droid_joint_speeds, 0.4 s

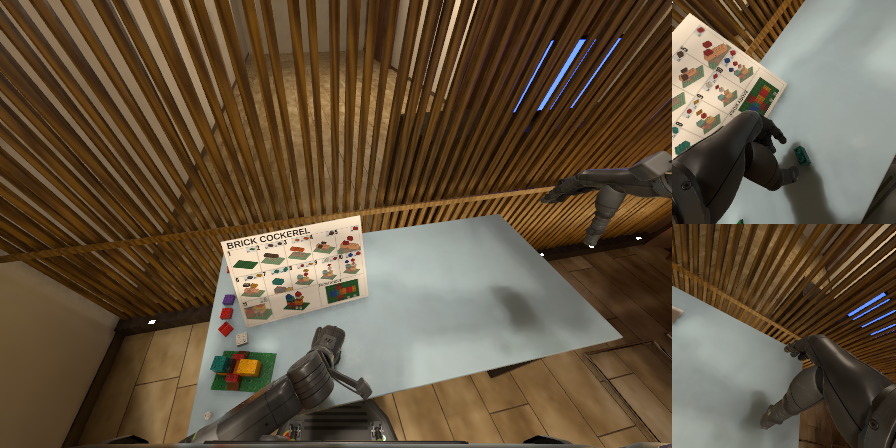R joints 31 101 -22 110 -88 60 -162, 393 -470 444, 0 0 -100, 100 0 0, 96, tips 15 -12 123, 21 106 124, 4 106 125, -13 107 122, -28 104 102. L joints -3 18 -57 115 -19 -71 45, 249 1 58, 0 0 -100, -95 30 0, 25, tips 15 -19 124, 15 -74 125, 6 -44 74, -10 -40 66, -21 -39 60. Torso joints 386. Base. Head 0 46. Camera 70 -3 759, 70 0 -72, 0 -100 0

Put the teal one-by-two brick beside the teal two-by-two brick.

[0.00, 0.00, 0.00, 0.00, 0.00, 0.00, 0.00, 0.00, 0.000, 0.000, 0.000, 0.000, 0.000, 0.000, 0.000, 0.000, 0.000, 0.000, 0.000, 0.000, 0.000, 0.000, 0.000, -0.01, -0.04, -0.02, -0.27, -0.07, 0.22, 0.10, 0.81, 0.000, -0.012, 0.000, 0.000, 0.012, 0.000, 0.000, 0.000, 0.000, 0.000, 0.000, 0.000, 0.000, 0.000, 0.000, 0.000, 0.000, 0.000, 0.000, 0.00, 0.00]
